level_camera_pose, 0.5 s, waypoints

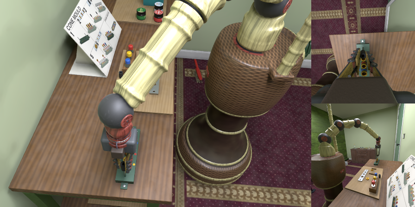R -70 715 336, 0 100 0, -100 0 7, 18. Base. Camera 835, 4 77 64, 100 -5 0
R482679334500600500400500507018 B500500500

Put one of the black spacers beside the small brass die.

R482689334499600501400499507010
